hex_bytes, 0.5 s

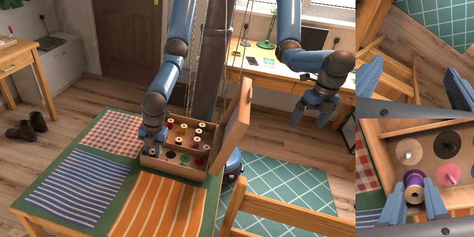R -44 639 596, 0 100 0, 96 0 -27, 29. L 487 470 618, 0 100 0, 99 0 13, 94. Base. Camera 1465, 5 62 79, 100 -8 0

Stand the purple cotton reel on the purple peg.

800800806800800800893800800800800800800000800800800
